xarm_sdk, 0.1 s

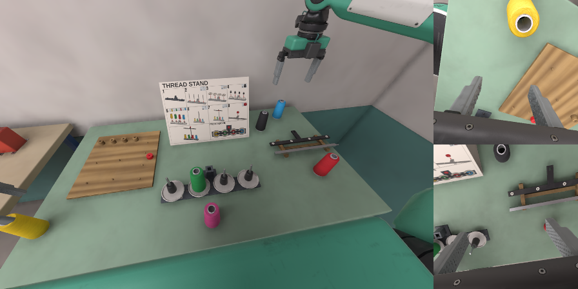R 585 -350 1102, 0 0 -100, 0 -100 0, 110. L 348 486 939, 8 -25 -96, 96 26 1, 66. Base. Camera 131 -12 1320, 66 -11 -74, -16 -99 0
right.set_servo_cartesian([585.1, -350.3, 1102.3, 180.0, 0.1, 0.0])
right.set_gripper_position(850)
left.set_servo_cartesian([347.8, 485.6, 939.2, 179.5, 15.4, 105.2])
left.set_gripper_position(511)
base.move(0.0, 0.0, 0.0)

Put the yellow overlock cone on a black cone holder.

right.set_servo_cartesian([585.0, -350.7, 1102.3, 180.0, 0.1, 0.0])
left.set_servo_cartesian([343.8, 534.4, 919.2, 179.6, 16.5, 114.7])
